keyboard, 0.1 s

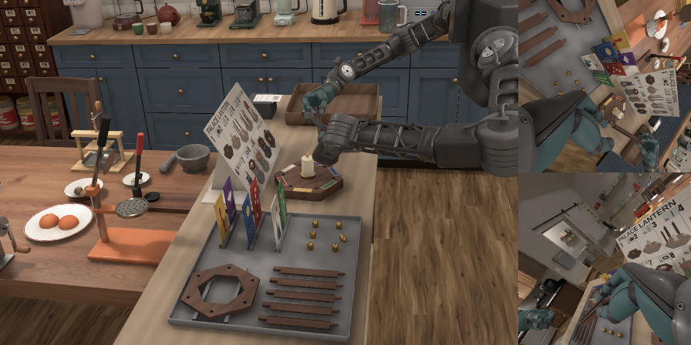R 124 701 1624, 4 20 -98, -99 17 0, 4, tips 15 36 124, 24 54 126, 6 55 125, -10 43 56. L 124 662 1376, 15 4 99, 35 -94 -1, 11, tips 15 -29 124, 15 -65 126, 7 -43 74, -10 -40 66. Base. Camera 988, -4 48 88, 100 7 0

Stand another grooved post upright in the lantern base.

R> a19 f8 w5 i6 q3 l1 x4 L> a6 f6 s7 k1 e5 j6 x1
